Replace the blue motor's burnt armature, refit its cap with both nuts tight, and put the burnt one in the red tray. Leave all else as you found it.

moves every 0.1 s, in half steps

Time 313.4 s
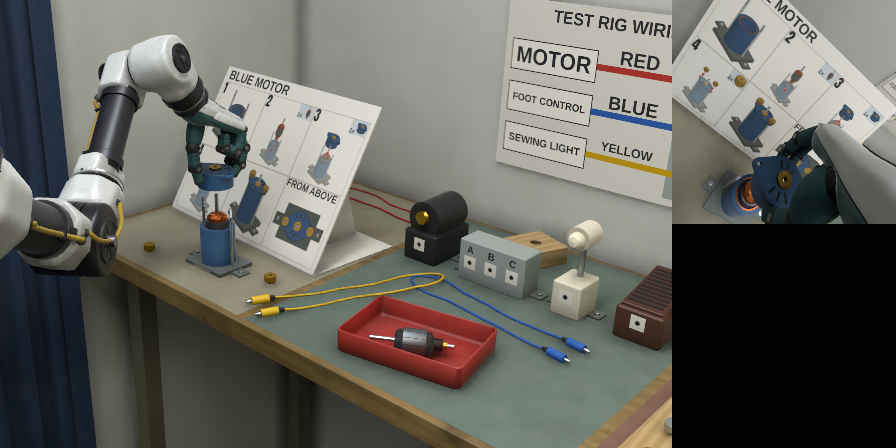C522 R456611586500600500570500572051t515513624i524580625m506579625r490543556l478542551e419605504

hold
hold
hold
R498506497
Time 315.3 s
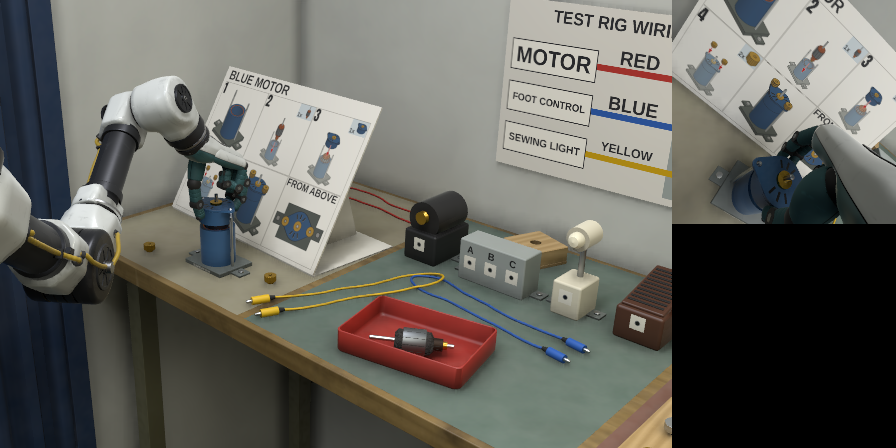C522 R455626586500600500570500572051t515513624i524580625m506580625r490543556l478542551e418613499

hold
R497500499
R497506499
R498510497
R498510497t502519497i498490499m500490498
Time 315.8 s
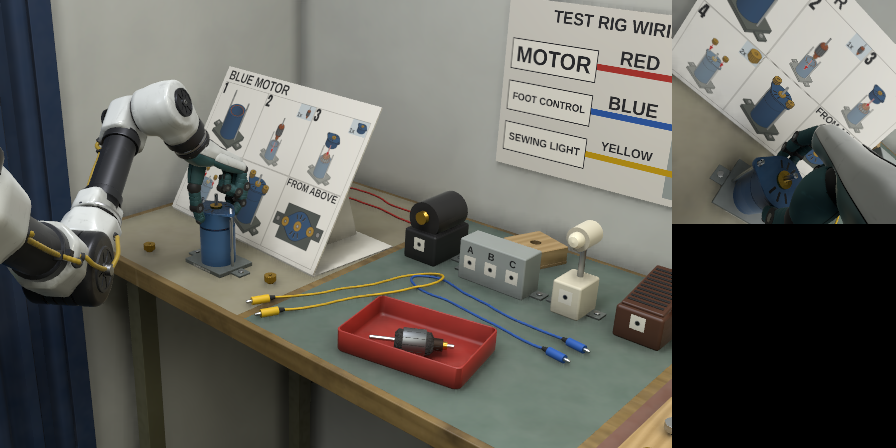C522 R455628586500600499570500572051t515513624i524580625m506580625r490543556l478542551e418613499

Rt500506500i499496500m500497500
R497500499t500499500i500501500m500501500
Rt500497500i501503500m500503500
Rt500496500i500505500m500505500
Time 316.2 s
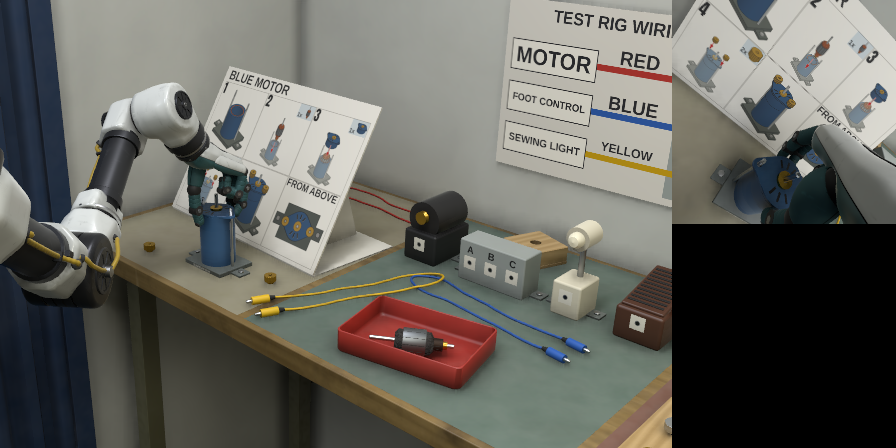C522 R455628586500600500570500572056t515510624i524582626m506582625r490543556l478542551e418614498

Rt500491500i500510500m500510500r500498504l500498504
Rt500493500i500507500m500507500r500499503l500499503
Rt500496500r500498507l501498506
Rr500499504l501500503
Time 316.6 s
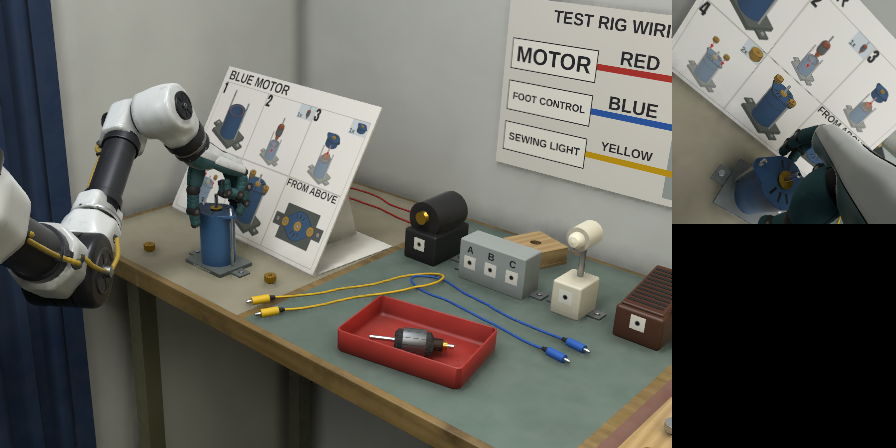C522 R455628586500600500570500572071t515503624i524590626m506590625r490541561l478540555e418614498

Rt500501500i500499500r500500504l500500503
Rr500500502l500500502
Rr500500502
hold
Rr500500502l500500501
R498488497r500499501
R498476497r500499501
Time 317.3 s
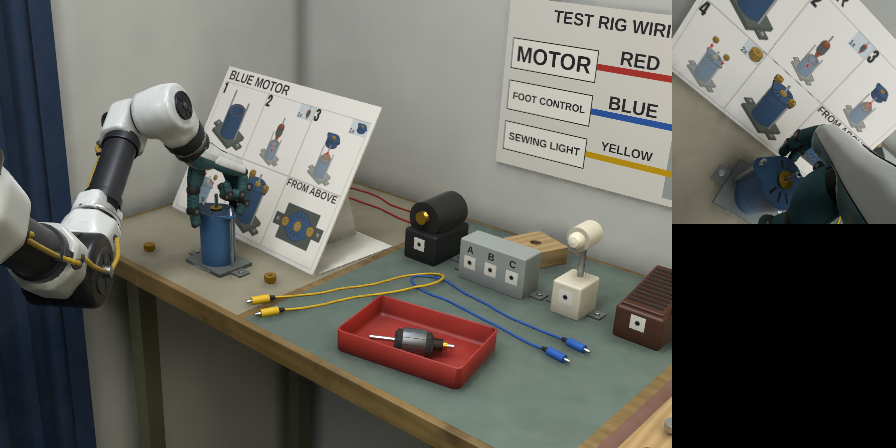C522 R455628586500600499570500572070t515504624i524589626m506590625r490541565l478540559e418614498

R499458498t500505500i500490500m500490500r500499501l501499501
R497444499
R497434499t500505500i500496500m500495500
R496434498t500505500i500498500m500497500
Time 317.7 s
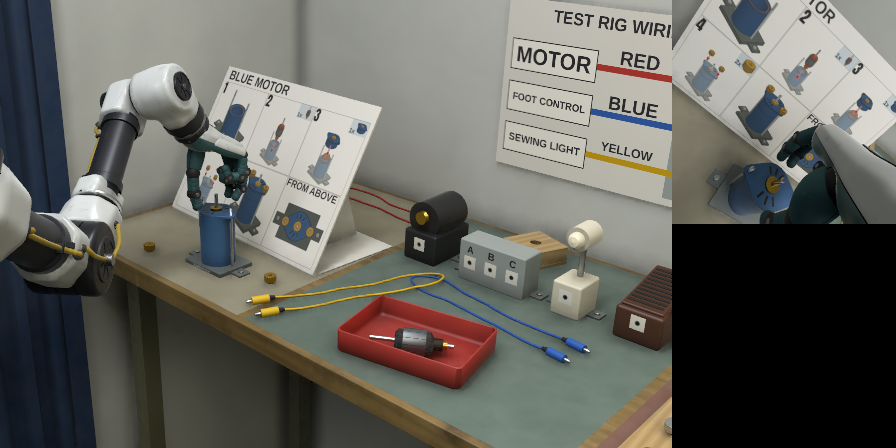C522 R455620586500600500570500572057t515508624i524580626m506581625r490540566l479539560e418610501

R518448483500482500500t500512500i500495500m500489500
R552474458500452500500t500512500i500489500m500489500
R581504437500424500500t500511500i500495500m500494500
R584524434500410500500t500503500i500494500m500497500
